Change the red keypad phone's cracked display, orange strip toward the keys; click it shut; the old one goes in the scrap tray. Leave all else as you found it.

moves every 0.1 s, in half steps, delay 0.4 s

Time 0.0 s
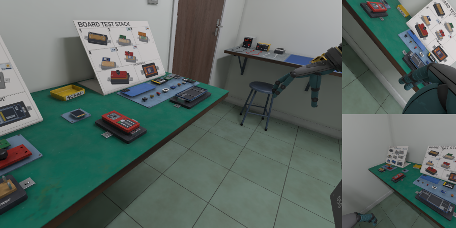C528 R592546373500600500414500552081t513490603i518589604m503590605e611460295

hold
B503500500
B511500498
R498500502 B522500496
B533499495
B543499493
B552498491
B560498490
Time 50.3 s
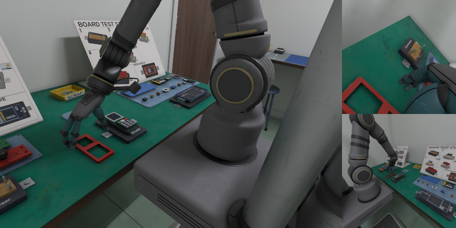C528 R456572349500600500440500420081t513489603i518589604m503588605e516465354

R501526506500494500500t500508501i500489500m500488500
R501532506500494500500t499505500i500494499m500495500
R501534504i500500499m500497500
R500528502t500505500i500501500
R500520502t500510501i500497501m500496500
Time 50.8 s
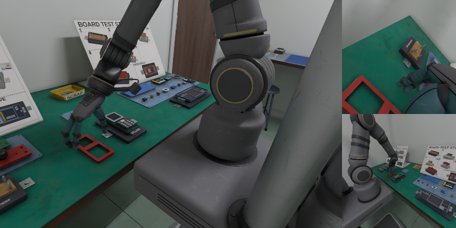C528 R456574349500600500441500420070t513498604i518580607m503581605e515465355

Rt500501500i500499500m500499500
R500504502
hold
Ri500501500
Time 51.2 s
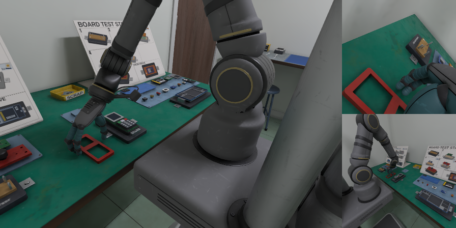C528 R456579349500600500442500418062t513502604i518577605m503577605e512468358

hold
Rt500503500i500498500m500497500
Rt500509500i500492500m500491500
Rt500512500i500489500m500488500
Rt500512500i500489500m500488500
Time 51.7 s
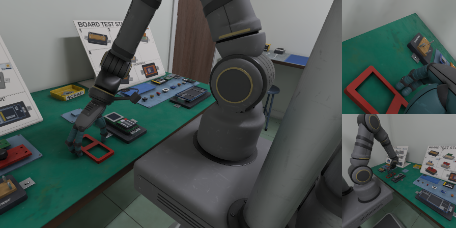C528 R456580350500600500442500418061t512503604i518576606m503576605e511468359

Rt500499500m500499500
Rt501508499i500497499m500499499
Rt501518498i500493499m500497499
Rt502525496i500490499m500494499
Ri500488498
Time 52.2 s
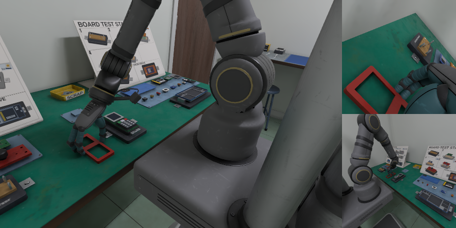C528 R456580350500600500442500418046t512509605i518568606m503568606e511468359

Rt501523496i499485498m501490498
hold
hold
R500488500i500485498
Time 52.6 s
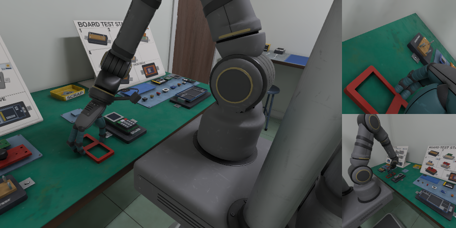C528 R456580350500600500442500418045t513511605i518568605m503569605e511468359

R502474502
R507452513
R514438530
R529448563
R544468593500502500500
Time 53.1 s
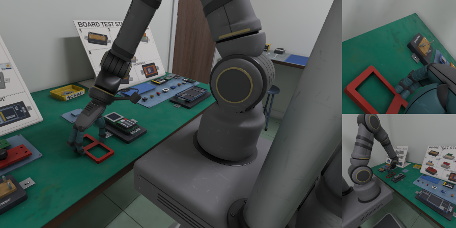C528 R456580350500600500442500418045t513511605i517568605m504568605e511468359

R554490612
R554498613500502500500
R546504593
R532506567500502500500
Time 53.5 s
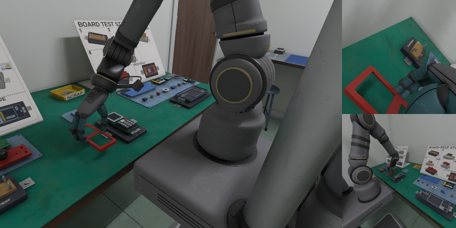C528 R458571353500600500442500418045t513511605i518568605m504568605e517465355

R518506539
R508504519
hold
hold
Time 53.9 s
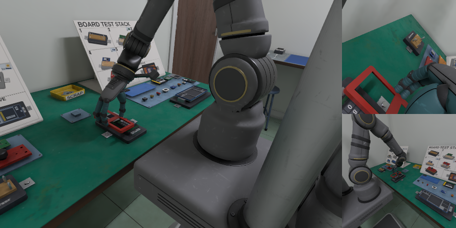C528 R467570371499600500441500419045t513511605i518568605m504568605e519465359

hold
R498506500500500498500
R498512500
R498516500
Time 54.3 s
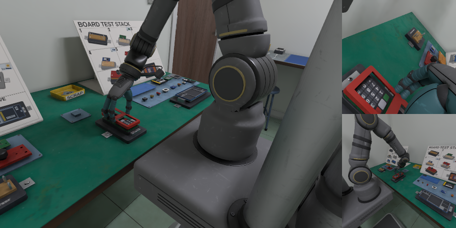C528 R469571375500600500441500420045t513511605i518568605m504568605e519466361

R498514500
hold
hold
hold
Rt502518497i500489498m500493498
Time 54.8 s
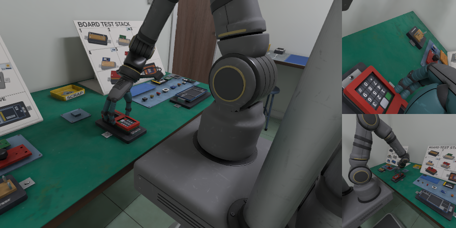C528 R469573375500600500441500420045t513511605i518568605m504568605e518467362

Rt500506500i500496500m500498500
Rt500499500i500501500m500501500
Rt500499500i500501500m500501500
R500498502t500499500i500502500m500502500
R500496502t500498500i500502500m500503500
R500486502t500495500i500505500m500505500
R500476500t500496500m500503500
R500478500i500502500
R500486500t500499500
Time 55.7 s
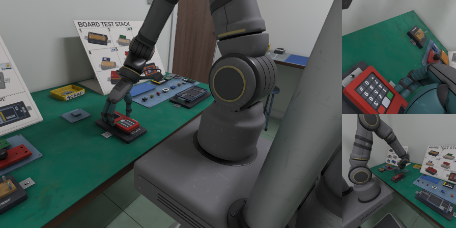C528 R469574375500600500441500420049t513508605i518570605m504570605e517467363

hold
Rt500501500
hold
hold
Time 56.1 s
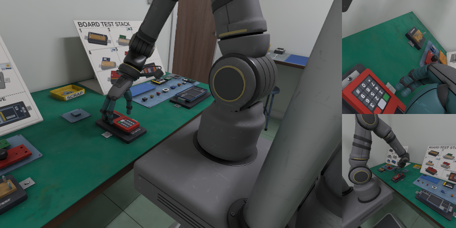C528 R469571375500600500441500420057t513505605i518574605m504574605e519466361

R497500505t500504500i500495500m500494500
R493502507t500509500i500489500m500489500
Rt500511500i500488500m500488500
R495502505t500510500i500489500m500489500
Rt500509500i500494500m500495500
Rt500503499i500496499
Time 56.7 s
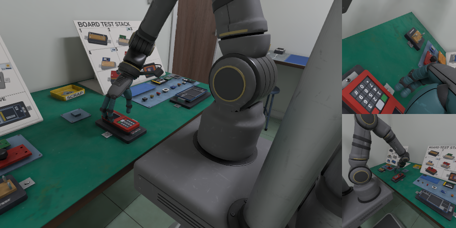C528 R468570375500600500441500420052t513506605i518571605m504571605e519466361

R500500500t501516496i499488497m500494498
Rt500502500i500499500m499499500
Rt501510498i500494499m500496499
Rt500495502i500506502m500502501
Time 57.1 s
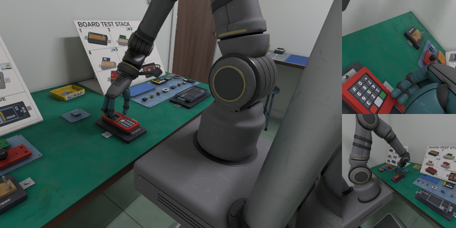C528 R468571376500600500441500420029t513518605i518559606m504559605e518466362

R500502502t500496501i500504501
R500504502
R500510502
R500514500
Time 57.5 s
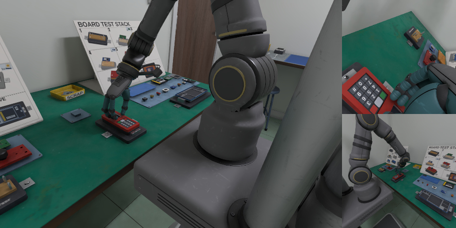C528 R468571376500600500441500420017t513526603i518554604m504556605e518466362

R500516500
R500518500
R500520502500500500500
R500520502
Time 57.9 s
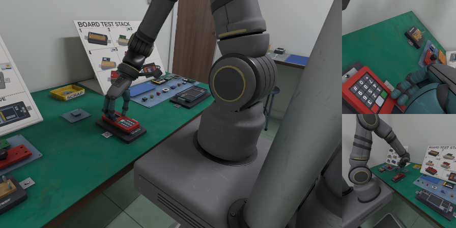C528 R468572376500600500441500420025t513521605i518558606m504558605e518467362

Ri500501500m499501500
hold
hold
hold
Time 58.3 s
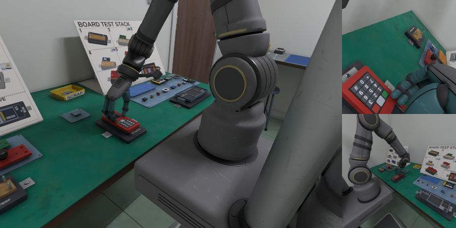C528 R468572376500600500441500420025t513520604i518558605m504558605e517467363

R500506500t500496500i500504500m500504500
R500492500t500489500i500511500m500511500
R500474502t500481500i500519500m500519500
R504450501t500474499i499526499m500524499
R517424503t500480500i500519500m500519500
R531408504t500484498i500514499m500515500
R546404507t500492499
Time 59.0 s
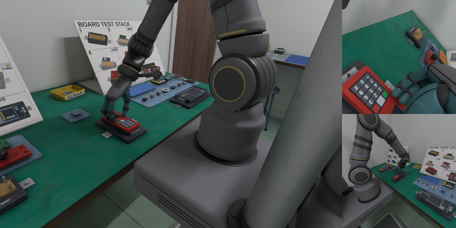C528 R468572376500600500441500420035t513516604i518564605m503564605e518467362

R555408507
R552426506
R542444506
R525468503
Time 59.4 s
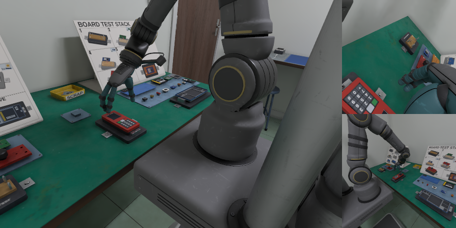C528 R470560376500600500441500420081t513491604i518588605m503587605e523463357

hold
hold
hold
hold
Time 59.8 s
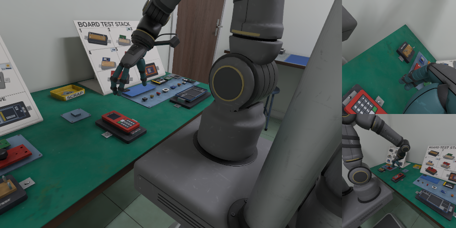C528 R478548377500600500440500420081t513489603i518589604m503590605e533460348

hold
hold
hold
hold
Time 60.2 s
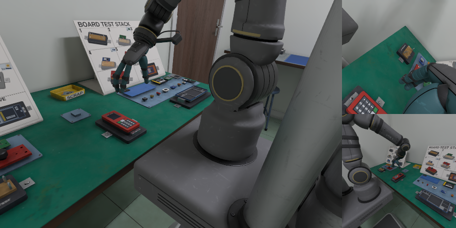C528 R479547377500600500441500420081t513489603i518589604m503590605e534460347

hold
R500500502
hold
hold
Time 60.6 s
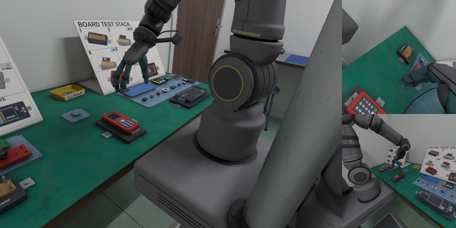C528 R479547377500600500441500420081t513489603i518589604m503590605e534460347

done
